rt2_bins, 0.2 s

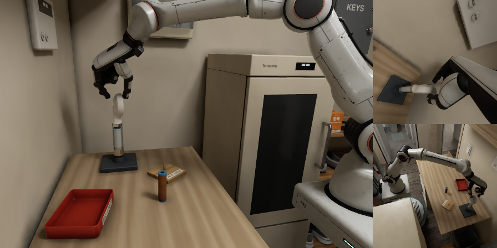R 699 -437 273, -9 -41 -91, 97 -24 1, 24, tips 19 33 177, 23 95 178, 9 61 97, -14 59 84, -31 56 77. Base. Camera 653 449 419, -22 -93 -28, -97 23 3

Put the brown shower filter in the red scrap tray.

0 120 140 148 142 122 127 207 128 127 128 127 129 128 128 128 130 128 128 130 128 128 130 128 128 128
